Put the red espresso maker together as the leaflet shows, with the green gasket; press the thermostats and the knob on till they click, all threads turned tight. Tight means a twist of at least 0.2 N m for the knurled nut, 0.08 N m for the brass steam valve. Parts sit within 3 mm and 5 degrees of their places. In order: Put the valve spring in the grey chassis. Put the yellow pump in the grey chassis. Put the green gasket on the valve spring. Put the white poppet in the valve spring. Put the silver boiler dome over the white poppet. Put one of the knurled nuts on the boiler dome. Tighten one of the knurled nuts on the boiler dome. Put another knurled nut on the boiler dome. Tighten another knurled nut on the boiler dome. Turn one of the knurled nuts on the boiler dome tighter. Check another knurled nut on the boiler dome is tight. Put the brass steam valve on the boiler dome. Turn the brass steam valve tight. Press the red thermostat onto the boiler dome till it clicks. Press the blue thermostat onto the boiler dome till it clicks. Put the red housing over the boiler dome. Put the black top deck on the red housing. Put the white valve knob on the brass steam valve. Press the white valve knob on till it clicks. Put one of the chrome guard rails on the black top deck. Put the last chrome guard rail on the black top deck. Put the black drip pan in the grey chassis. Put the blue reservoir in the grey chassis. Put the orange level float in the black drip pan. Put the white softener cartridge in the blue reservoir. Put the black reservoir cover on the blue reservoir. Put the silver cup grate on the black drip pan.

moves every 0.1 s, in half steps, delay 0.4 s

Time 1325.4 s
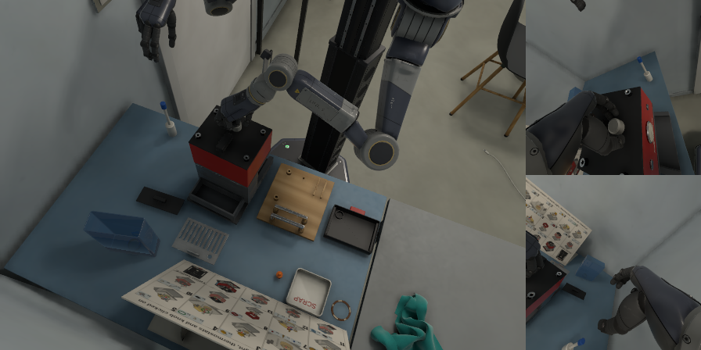C561 R443661433490597476461474412071t515504624i524589625m507589625r490540566l479539559e473678515 L491698402501600499600499504037t515479624i524428625m506427625r490460566l479461559e580677368

L502480499503500501500
hold
L503496498
hold
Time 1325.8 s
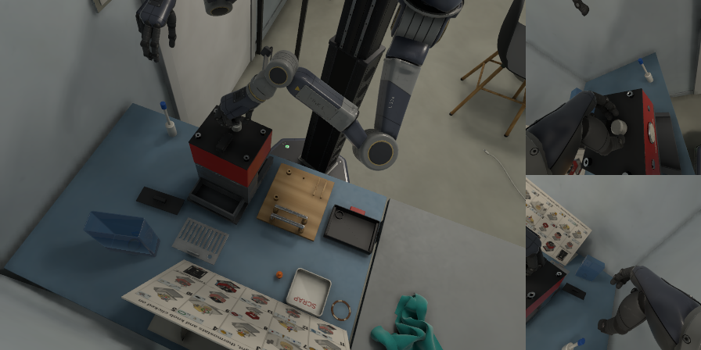C561 R443661433490597476461474412071t515504624i524589625m507589625r490540566l479539559e473678515 L490694402501600500600499504037t515479624i524428625m506427625r490459566l478461560e578676367

hold
Lt500495500i500503500m500504500
Li500504500m500505500
Lt500495500
Lt500495500i500504500m500505500
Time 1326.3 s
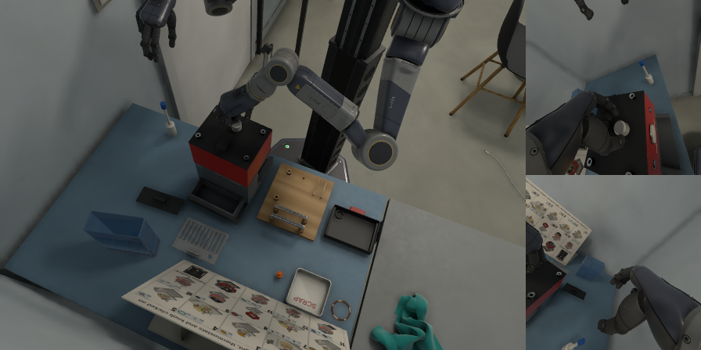C561 R443661433490597476461474412071t515504624i524589625m507589625r490540566l479539559e473678515 L491693402500600501600500504037t515479624i524428625m506427625r490459566l478461560e578675367

Lt500496500i500504500m500505500
Lt500496500i500504500m500505500
Lt500496500i500504500m500505500
Lt500496500i500504500m500505500
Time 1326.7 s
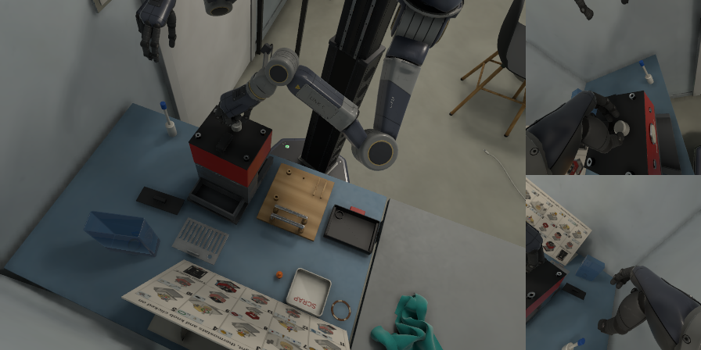C561 R443661433490597476461474412071t515504624i524589625m507589625r490540566l479539559e473678515 L490693402500600500600499504026t515473624i524432625m506433625r490459566l478461560e578675367

Lt500496500i500504500m500505500
Lt500496500i500504500m500505500
Lt500496500i500504500m500505500
Lt499495500i500504500m500505500
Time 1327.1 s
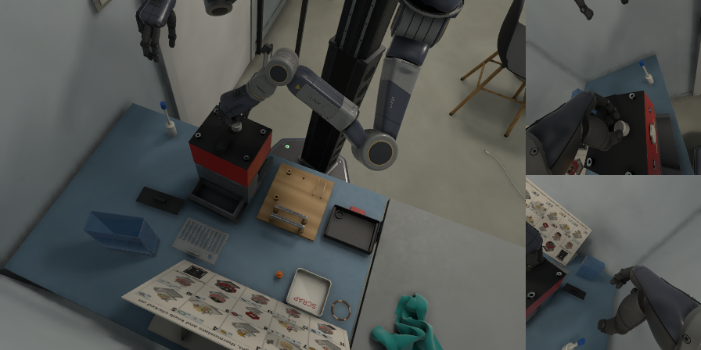C561 R443661433490597476461474412071t515504624i524589625m507589625r490540566l479539559e473678515 L490693402501600500600499504014t515468624i524438625m506440625r490459566l478461560e578675367

Lt499495500i500504500m500505500
Lt500495500i500505500m500504500
Lt500495500i500505500
Lt500496500i500505500
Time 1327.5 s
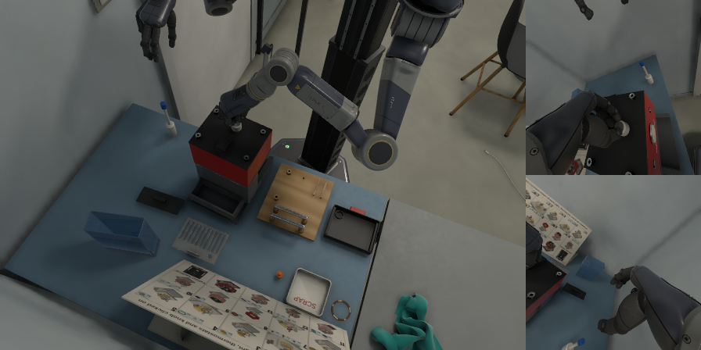C561 R443661433490597476461474412071t515504624i524589625m507589625r490540566l479539559e473678515 L490693402501600500600499504005t515464625i524442625m506445625r490459566l478461560e578675367

Lt500496499i499501500m500503499
Lt501492497i499503499m500505498r500500498l501500498
Lt501488496i498504498m500506497r500500497
L503500501t500495498i500501499m500502498r500500497l501500497
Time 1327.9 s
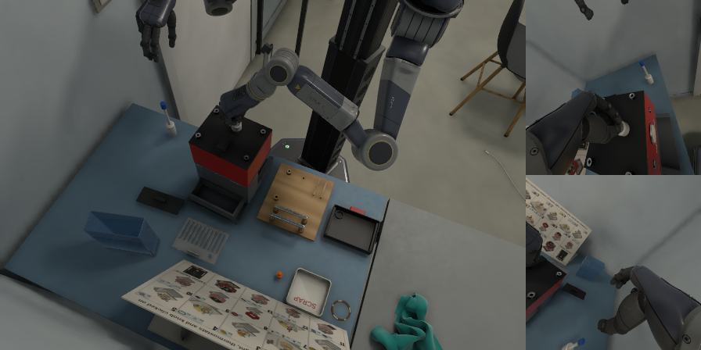C561 R443661433490597476461474412071t515504624i524589625m507589625r490540566l479539559e473678515 L490693402501600500600499504000t515459625i524448626m506449626r490459566l478461560e578675367

L503506501t500496499m500502499r500500497
L503510501r500500497l500500498
L503512501l500500498
L503516501t500492497i499504499m500504498r500499498l500499498
L502522499t501489496i499505498m499506497r500499498l500499498
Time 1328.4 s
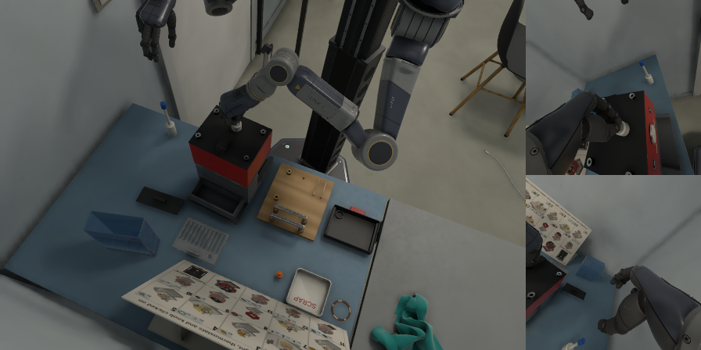C561 R443661433490597476461474412071t515504624i524589625m507589625r490540566l479539559e473678515 L490693402501600500600499504000t515457624i524447625m506449625r490460563l479461557e578676367

L502526499r500499497l500499498
L502526499l500499498
L500528500499498498500r500499498l500499498
Lm500505498r499499498l500499498
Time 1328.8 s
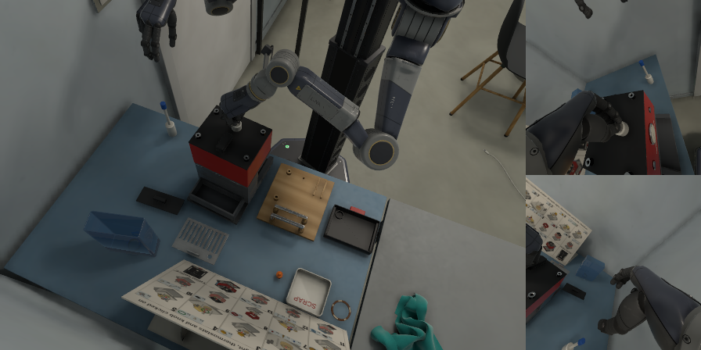C561 R443661434490597476461474412071t515504624i524589625m507589625r490540566l479539559e473678514 L491694402499600500600501504000t515457624i524448625m507450625r490459560l479460555e579676367

hold
Lr499499499
Lr500499499
L500526500
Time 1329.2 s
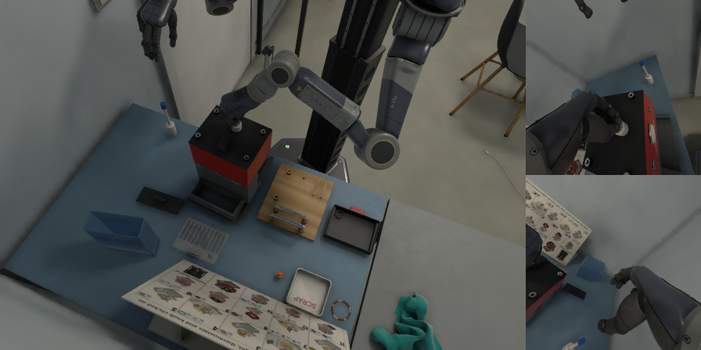C561 R444661433490597476461474412071t515504624i524589625m507589625r490540566l479539559e473678514 L491694402499600500600501505000t515456624i524448625m506450625r490458557l478458552e579676368

L500518500
L500508500
L500492500
L501478502
L504474502
L505478502
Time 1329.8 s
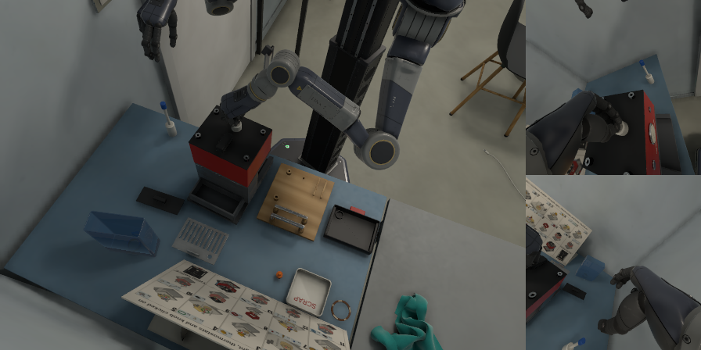C561 R443661433490597476461474412071t515504624i524589625m507589625r490540566l479539559e473678514 L491694402500600500600500505000t515456624i524448625m506450625r490457556l478458551e578676367

L504486502
hold
hold
hold
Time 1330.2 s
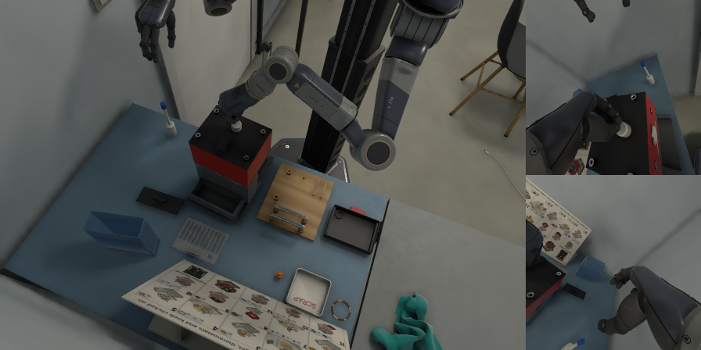C561 R443661433490597476461474412071t515504624i524589625m507589625r490540566l479539559e473678515 L490690402500600500600500505000t516456624i524448625m506450625r490457556l478458551e576674366

Lt500497499i499501500m500502499
L507498496t500498499r500500501
L520496482500492500500t500501499i500498500m500498499r500501502l500501501
L535496464500482500500t500508500i500494500m500492500r500502506l501502505
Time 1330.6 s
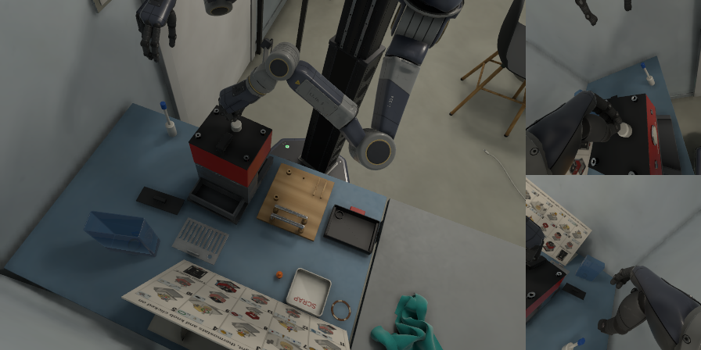C561 R443661433490597476461474412071t515504624i524589625m507589625r490540566l479539559e473678515 L490689402500600500600500505000t516456624i524448625m506450625r490457556l478458551e576674366

L552504445500474500500t499512500i500490500m500488500r500501506e556516501
L563514432500468500500m500489501r500501504l500501504e574524509
L569520426500466500500r500500502e580530519
L568522425500466500500i500498500r500500502l500500502e578530527
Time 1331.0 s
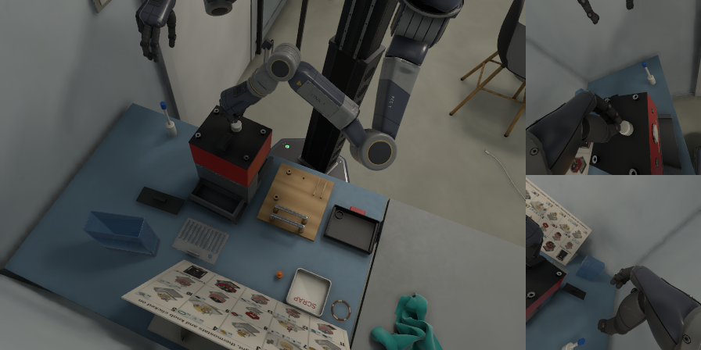C561 R443661433490597476461474412071t515504624i524589625m507589625r490540566l479539559e473678515 L494689398500600500599500512000t516458624i524446625m506447625r490458558l478459553e580675366

L566522426500464500500r500500502e573526535
L567522427499464498500r500500502e566522539
L567522427499466498500r500500502l500500502e560520542
L566522426499466498500e554518543
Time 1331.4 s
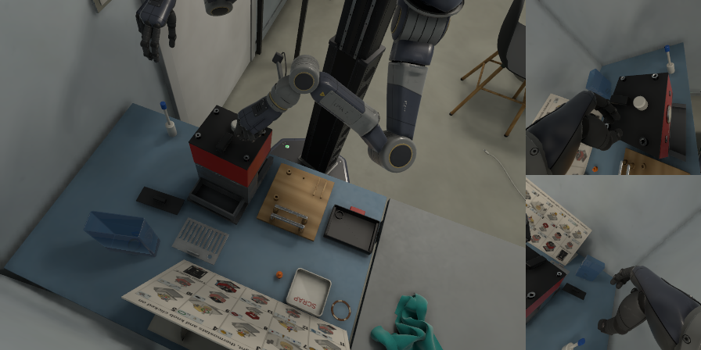C561 R443661433490597476461474412071t515504624i524589625m507589625r490540566l479539559e473678515 L506692384500600500594500533017t515469624i524438625m506437626r490459563l478460556e597682371

L564526427499466498500r500501501e546516545
L563532429500464500500l501501501e539516549
L558548437500464500500e532520556
L550564446499466498500e520522564
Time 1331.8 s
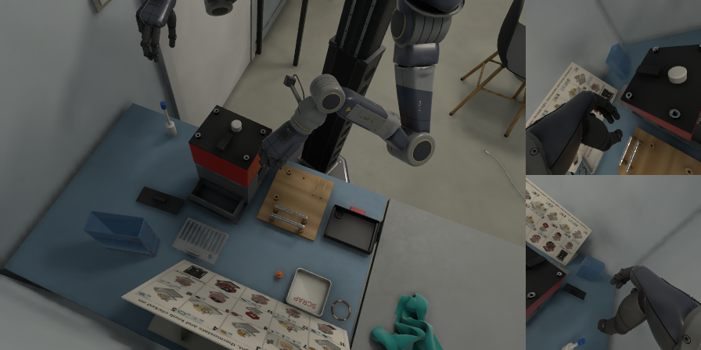C561 R443661433490597476461474412071t515504624i524589625m507589625r490540566l479539559e473678515 L522698365500600500580500561017t515469624i524437625m506437626r490459565l478460559e611687380

L537580460499466498500e508522567
L525590472500466500500e502518564
L516596484498470501500e499514551
L509598492497476499500e508502523
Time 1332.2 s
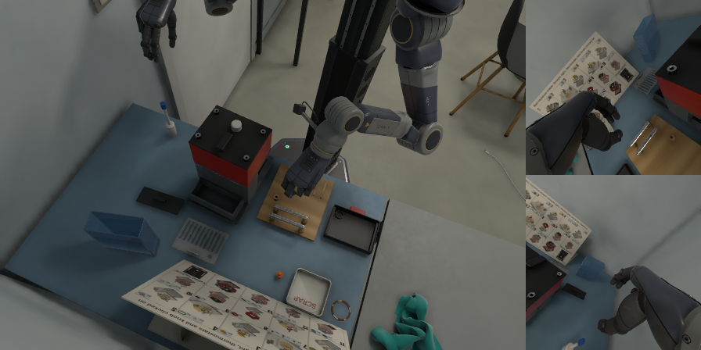C561 R443661433490597476461474412071t515504624i524589625m507589625r490540566l479539559e473678514 L534707352500600501563500578018t515469624i524437625m506437626r490460566l479461560e618691394

L505592497499486498500e522488485
L504580500e525482467
L504556500e515488478
L503532501e505496493
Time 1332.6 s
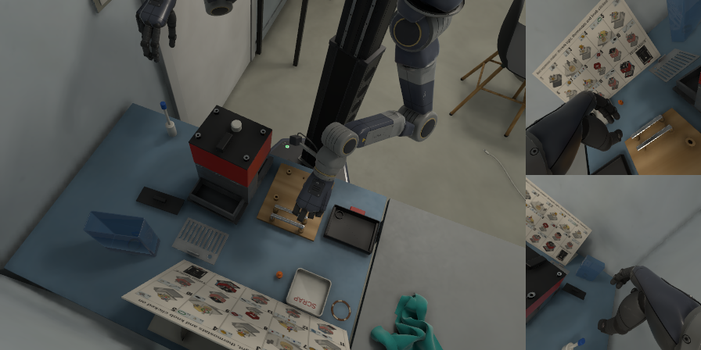C561 R443661433490597476461474412071t515504624i524589625m507589625r490540566l479539559e473678514 L539730346500600500541500591018t515469624i524437625m506437626r490460566l479461560e620694404

L501514502
L501502502
hold
hold
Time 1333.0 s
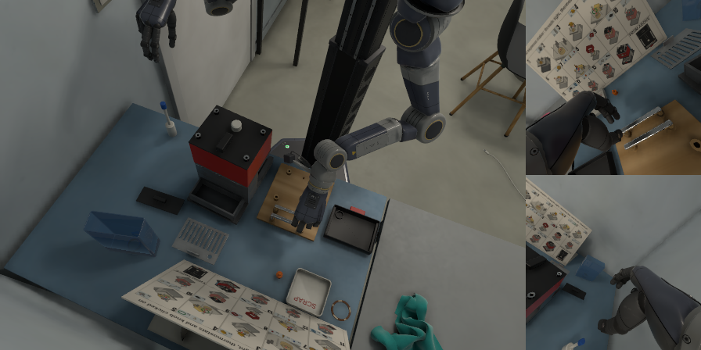C561 R443661433490597476461474412071t515504624i524589625m507589625r490540566l479539559e473678514 L539743346500600500539500592018t515469624i524437625m506437626r490460566l479461560e623691399

hold
L488504507
L471512514
L462520519
L462526517
